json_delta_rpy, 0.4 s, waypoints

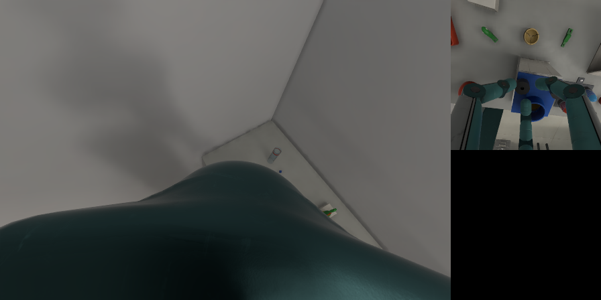R -10 -420 160, -1 -3 -100, -94 -33 2, 35, tips 0 -26 152, 22 13 153, -22 13 153. Base. Camera 90 9 962, 42 6 -91, 15 -99 0

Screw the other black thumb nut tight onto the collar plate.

{"arm": {"position": {"x": 0.2, "y": -2.7, "z": 0.7}, "rotation": {"roll": 1.0, "pitch": 0.8, "yaw": 50.9}, "thumb": {"thumb_x": 0.0, "thumb_y": 0.8, "thumb_z": 0.0}, "index": {"index_x": 0.4, "index_y": 0.5, "index_z": -0.2}, "middle": {"middle_x": 0.3, "middle_y": 0.1, "middle_z": 0.0}}, "base": {"forward": 0.1, "left": 0.0, "turn_left": 0.1}}
